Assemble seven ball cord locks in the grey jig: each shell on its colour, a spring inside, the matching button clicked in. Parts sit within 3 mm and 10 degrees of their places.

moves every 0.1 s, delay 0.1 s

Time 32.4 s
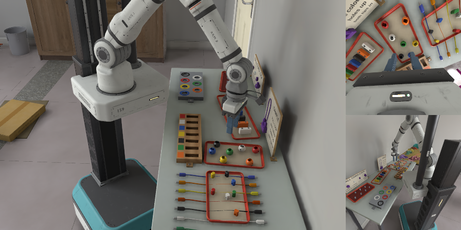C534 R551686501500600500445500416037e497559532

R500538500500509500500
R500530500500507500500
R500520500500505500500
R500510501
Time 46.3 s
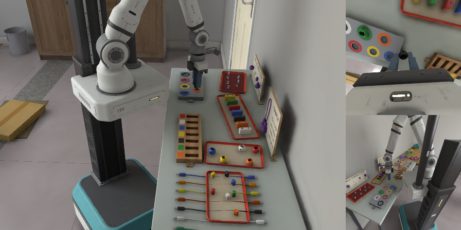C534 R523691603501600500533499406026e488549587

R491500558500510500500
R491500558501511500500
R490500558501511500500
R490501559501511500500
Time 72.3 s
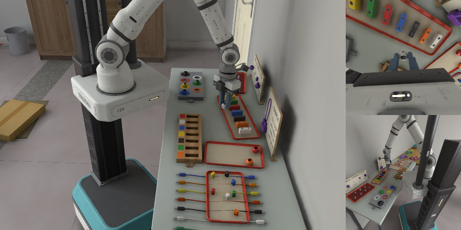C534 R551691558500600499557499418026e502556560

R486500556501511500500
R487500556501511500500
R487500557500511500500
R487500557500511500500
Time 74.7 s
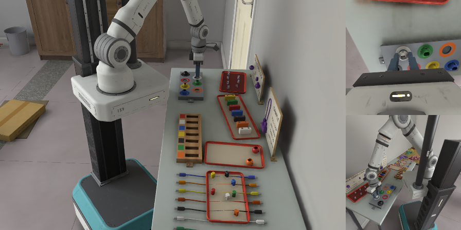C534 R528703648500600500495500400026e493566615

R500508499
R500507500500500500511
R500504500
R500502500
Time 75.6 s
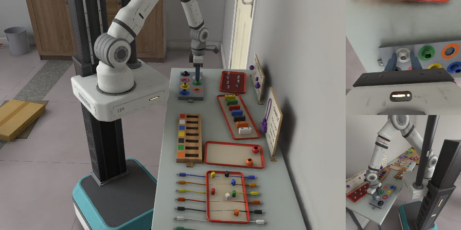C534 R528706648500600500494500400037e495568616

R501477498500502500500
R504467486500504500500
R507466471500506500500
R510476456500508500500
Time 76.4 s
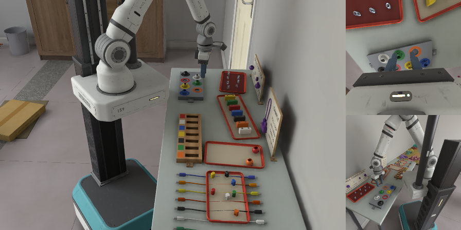C534 R535691619500600501477501403037e493555595

R514500442499508500500
R514500441499508500500
R513500441500508500500
R514500442500508500500
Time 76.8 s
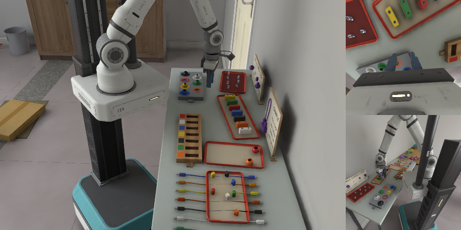C534 R541691595500600501466501406037e497553582

R513500442499508500500
R513500442499508500500
R514500442499508500500
R514501441499508500500
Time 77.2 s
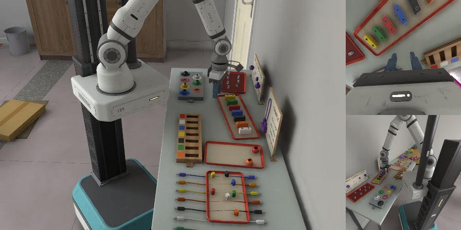C534 R547691571500600501456500410037e500554568

R514501441499508500500
R513500442500508499500
R514500442500508499500
R514500442499508500500
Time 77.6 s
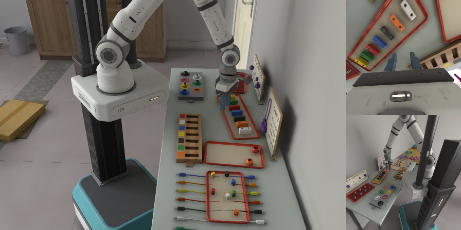C534 R553691547500600501446501416037e502556555

R514500442499508500500
R513500442499508500500
R513500442499508500500
R513501442499508500500
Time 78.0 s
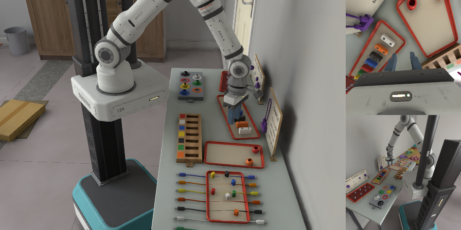C534 R559691523500600500436500423037e504561542

R514501442500508500500
R513502442500508500500
R513504443499508500500
R512511448499507500500
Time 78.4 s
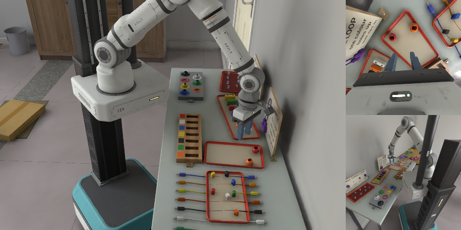C534 R565692499500600500428500431037e507569529

R510519456500507500500
R506524473500506500500
R502523490499504499500
R500514500
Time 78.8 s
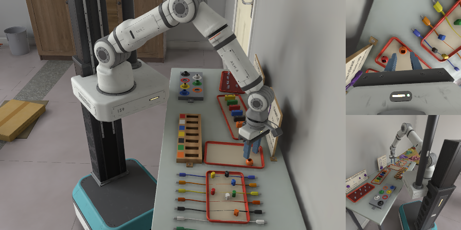C534 R568701486500600500422500437037e511579521

hold
hold
hold
hold
hold
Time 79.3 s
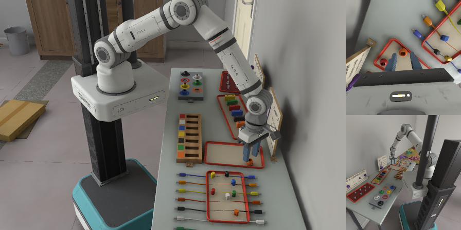C534 R568702487500600500422500437037e511579521

R501505500500501500500
R501511500
R501514500500501500500
R500513500
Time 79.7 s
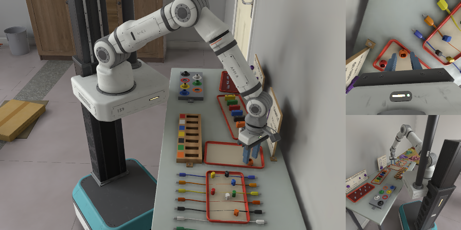C534 R568706486500600500421500438037e512582520

R500508500
hold
hold
R500499501500500500484
hold
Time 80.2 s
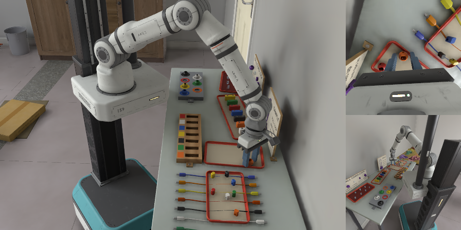C534 R568708486500600500421500438037e513583520

R500500500
hold
hold
hold
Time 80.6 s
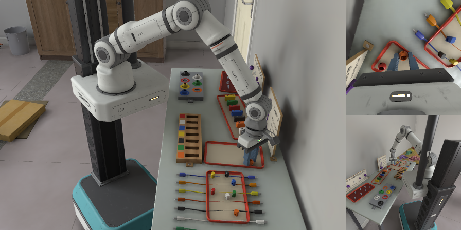C534 R568707487500600500421500438026e513583520

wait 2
R500490500
R499478502500499500500
R497466511500496500500
R493462523500492501500
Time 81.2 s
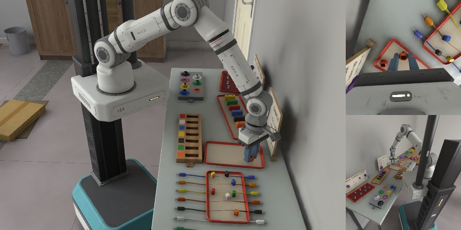C534 R567700488501600500423500436026e510577522

R489470538500491501500
R485483548500491500500
R483494554501490500500
R483498556501490500500
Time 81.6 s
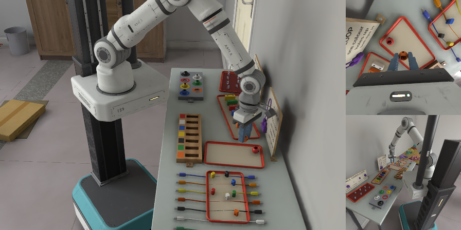C534 R562691506500600500432500427026e505565533

R483500556501491500500
R483500556500491500500
R483500556500490501500
R484500556500490501500
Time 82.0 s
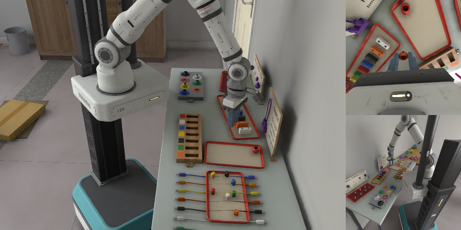C534 R554691530500600499443500418026e502558546

R484500555501490500500
R483499555501491500500
R483499556501491500500
R483500556500490500500
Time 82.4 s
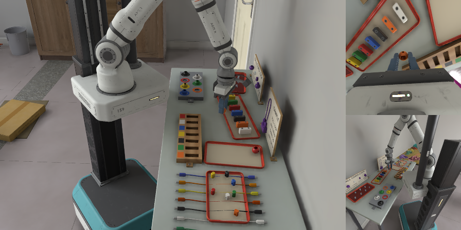C534 R548691550500600500453500412026e500555555

R483500556500490500500
R483500556501491500500
R483499556501491500500
R483500555501490501500
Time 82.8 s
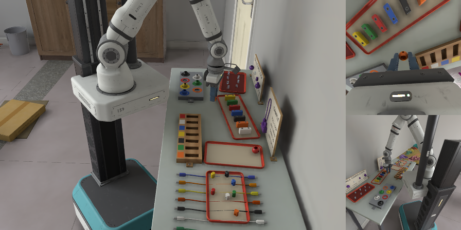C534 R540691573501600500466500406026e497552568

R483500556500490501500
R484500556501491500500
R484502556501491500500
R484505555501491500500
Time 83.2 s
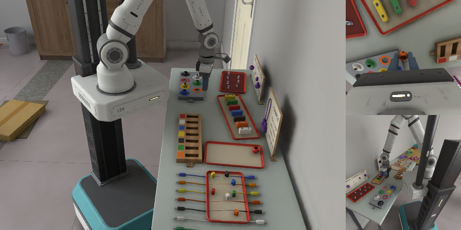C534 R533692596500600500479500402026e493551581

R485513550500490500500
R488521541500491500500
R493525524501493500500
R498523509501496500500
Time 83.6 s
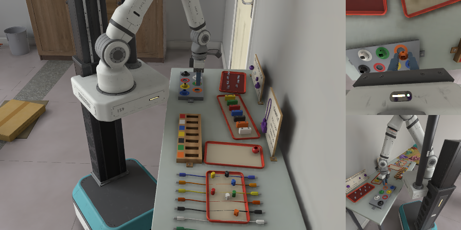C534 R527698614500600499492499400026e493554595

R500514500501498500500
hold
R500501500
R500500500
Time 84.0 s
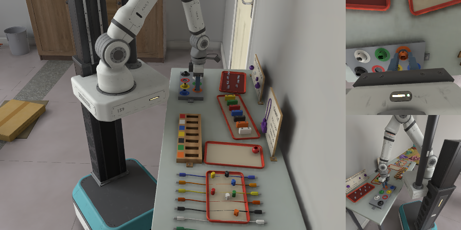C534 R527703615500600500495500400026e497559598

hold
R500503500500498500500
R500506500500497500500
R500508500
R500507500500499500511
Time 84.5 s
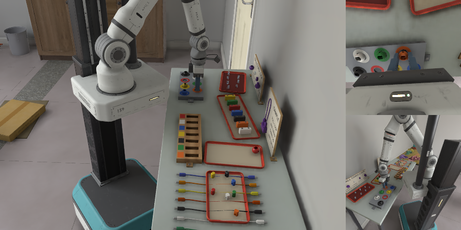C534 R527704615500600500497500400026e498560599

hold
R500502500
hold
hold
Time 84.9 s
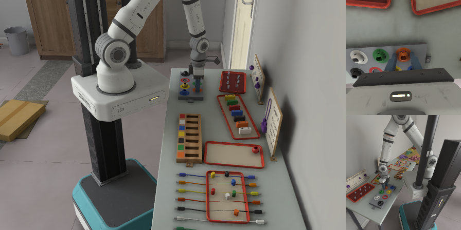C534 R527706615500600500498500400037e499561599

hold
R500489500
R501478498500501500500
R505469488500503499500
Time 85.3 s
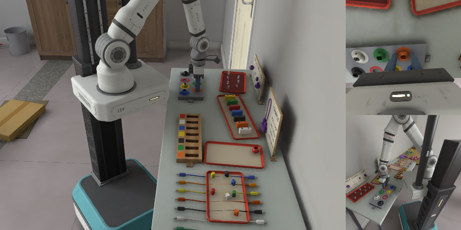C534 R527702615500600500498500400037e496558598

R511467476500506499500
R517475462500507499500
R521486453499507499500
R523496448499507498500
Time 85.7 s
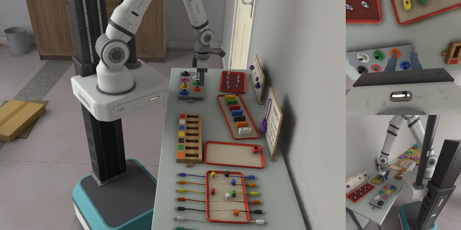C534 R533692601502600500489500401037e493551586

R524499447499507498500
R523500446500506498500
R523500447499506498500
R523501447499507498500
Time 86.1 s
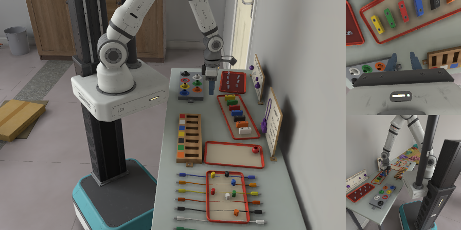C534 R543691579505600500480501402037e497552573

R523501447499507498500
R523501447499507498500
R523500447499507498500
R523500447499507499500
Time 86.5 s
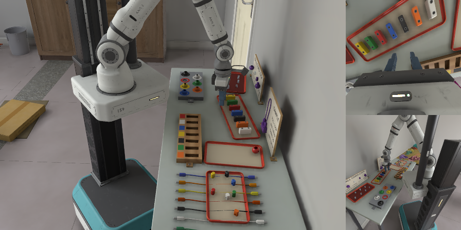C534 R553691558507600498470501405037e501555561

R523500447499507499500
R523500447499507498500
R523500448498507498500
R522500447498507498500
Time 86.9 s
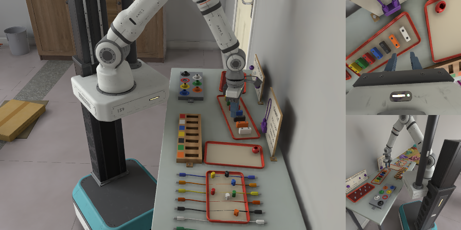C534 R562691536509600497460500408037e504559550

R522501447499506498500
R522502447499506498500
R522505449499507498500
R520512454499507499500
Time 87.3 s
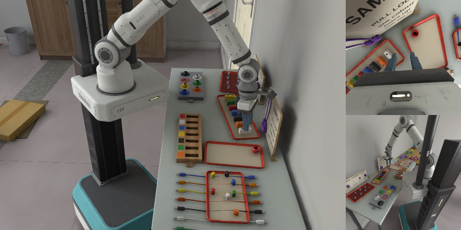C534 R572692514511599495452501412037e508566539

R517520461499506499500
R510524477498505499500
R504522492
R500512501499502499500
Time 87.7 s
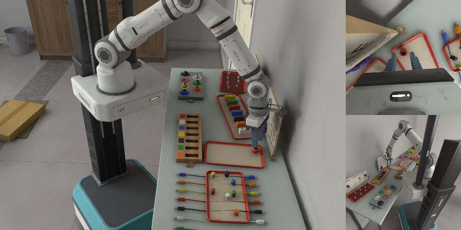C534 R577701503511599493446500416037e514575532

R500504501
hold
hold
R499506500
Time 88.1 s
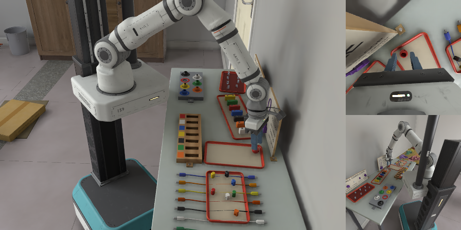C534 R577702504512599492445500416037e514575532

R499511500
R499514500
R500512501
R499507501
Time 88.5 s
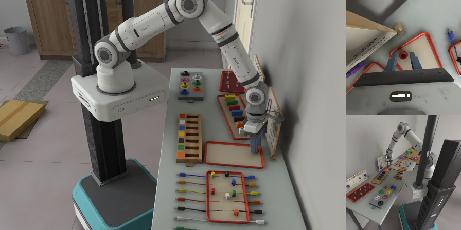C534 R577707504512599492445500416037e516578532

R500503500
hold
R500500500500501500484
hold
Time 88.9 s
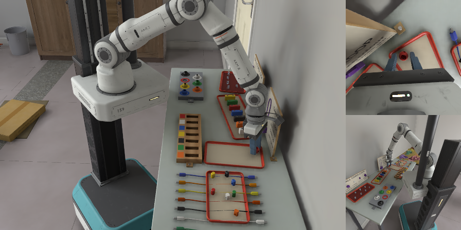C534 R577708504512599492445500416037e516579531

hold
hold
hold
hold
R500489500500499500500
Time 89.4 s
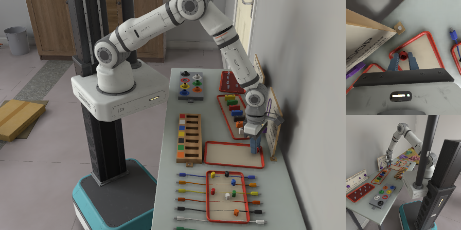C534 R577708504512599492444500417026e516579532

R499478501
R495466511500496500500
R490462523500494500500
R484470538500492500500
